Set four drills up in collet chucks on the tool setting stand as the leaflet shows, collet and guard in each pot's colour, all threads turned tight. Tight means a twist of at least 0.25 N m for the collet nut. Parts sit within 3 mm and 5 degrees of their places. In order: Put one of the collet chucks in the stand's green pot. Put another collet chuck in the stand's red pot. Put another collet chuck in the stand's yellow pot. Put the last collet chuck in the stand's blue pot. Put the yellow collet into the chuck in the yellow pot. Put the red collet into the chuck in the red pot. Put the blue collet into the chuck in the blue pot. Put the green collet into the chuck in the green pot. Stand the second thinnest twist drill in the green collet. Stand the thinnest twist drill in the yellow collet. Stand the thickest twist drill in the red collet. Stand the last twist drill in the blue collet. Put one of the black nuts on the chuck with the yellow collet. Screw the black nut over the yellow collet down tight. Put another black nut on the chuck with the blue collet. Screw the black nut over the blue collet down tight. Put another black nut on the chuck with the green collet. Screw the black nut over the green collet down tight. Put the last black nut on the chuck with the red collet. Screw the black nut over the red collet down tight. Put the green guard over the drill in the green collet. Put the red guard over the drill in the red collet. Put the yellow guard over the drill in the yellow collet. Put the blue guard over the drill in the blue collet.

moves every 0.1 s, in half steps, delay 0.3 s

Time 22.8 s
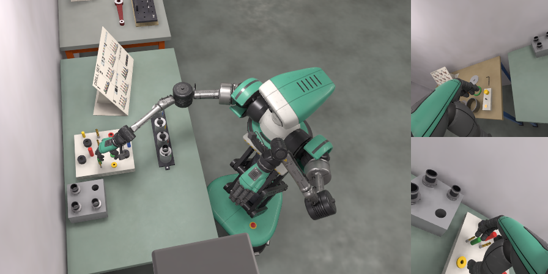C558 R412917472501600500400501496047t515516624i524578626m506578625r490540566l479539560e497868535 L555822398499600500575501566096t515512623i521394624m504394625r487393622l472396602e629834388

B504500504
B511500511
B519499519
B526499525
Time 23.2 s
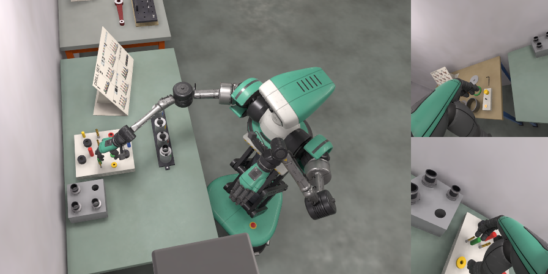C558 R412917472500600500400500496047t515516624i524578626m506578625r490540566l479539560e497868535 L556822398499600500575501566096t515512623i521394624m504394625r487393622l472396602e629834388

B531500529
B532500531
B531499531
B528500528
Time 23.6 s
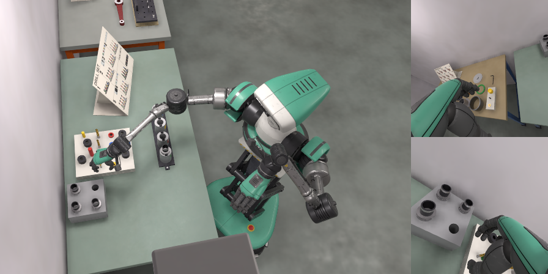C558 R407917454500600500401500489047t515516624i524578626m506578625r490540566l479539560e489868524 L555822389499600500570501571096t515512623i521394624m504394625r487393622l472396602e630834384

B522500522
B514499514
B506499507
hold
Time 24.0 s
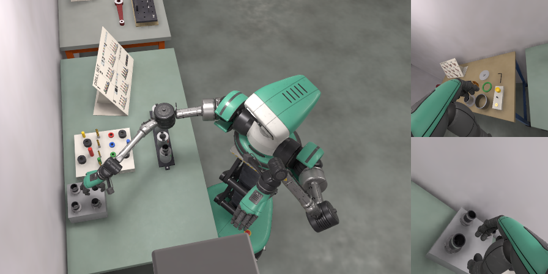C558 R402918427500600500402500481047t515516624i524578626m506578626r490540566l479539560e478868503 L555822374499600500564500577096t515512623i521394624m504394625r487393622l472396602e630834377

hold
hold
hold
hold
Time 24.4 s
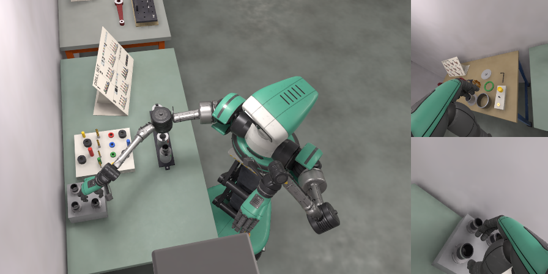C558 R401917422500600500402500479047t515516624i524578626m506578625r490540566l479539560e475868498 L556822373499600500562501578096t515512623i521394624m504394625r487393622l472396602e630834375

hold
hold
hold
R503508498
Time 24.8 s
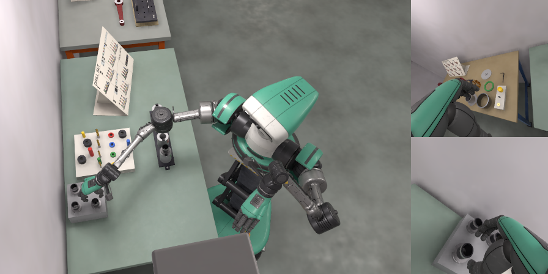C558 R401918421500600500402500479047t515516624i524578626m506578625r490540566l479539560e475868498 L556822372499600500562500578096t515512623i521394624m504394625r487393622l472396602e630834375

R503522494
R503534494
R501538497
R500534500
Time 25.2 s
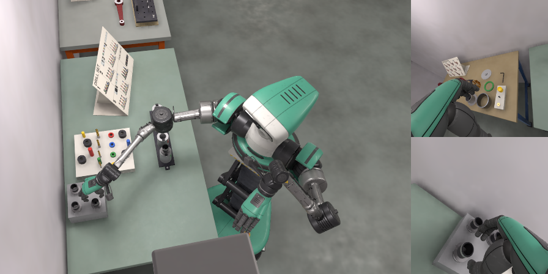C558 R402919422500600500402500479047t515516624i524578626m506578626r490540566l479539560e475868498 L556822373499600500562501578096t515512623i521394624m504394625r487393622l472396602e630834375

R501528502
R501524502
R500520500
hold
